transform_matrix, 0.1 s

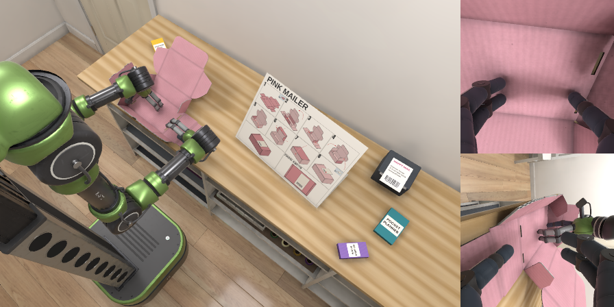R 427 -62 70, 4 93 -37, -7 37 92, 60, tips 0 -39 146, 12 38 146, -12 38 146. L 484 151 21, 19 -3 -98, 0 100 -3, 80, tips 0 49 145, 12 -48 147, -12 -48 147. Base. Camera 57 -640 1117, 36 30 -88, 64 -77 0
right matrix: -0.997 -0.070 0.043 0.427 0.014 0.374 0.927 -0.062 -0.081 0.925 -0.371 0.070; gripper: 0.060; thumb: 0.000 -0.039 0.146; index: 0.012 0.038 0.146; middle: -0.012 0.038 0.146
left matrix: -0.982 0.001 0.186 0.484 -0.005 1.000 -0.028 0.151 -0.186 -0.028 -0.982 0.021; gripper: 0.080; thumb: 0.000 0.049 0.145; index: 0.012 -0.048 0.147; middle: -0.012 -0.048 0.147
base: 0.000 0.000 0.000

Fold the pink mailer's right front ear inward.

right matrix: -0.997 -0.064 0.037 0.419 0.010 0.374 0.927 -0.065 -0.073 0.925 -0.372 0.068; thumb: 0.000 -0.039 0.145; middle: -0.012 0.038 0.147
left matrix: -0.983 0.007 0.181 0.482 0.001 0.999 -0.037 0.151 -0.181 -0.036 -0.983 0.008; gripper: 0.081; thumb: 0.000 0.048 0.146; index: 0.012 -0.051 0.148; middle: -0.012 -0.047 0.147
base: 0.000 0.000 0.001
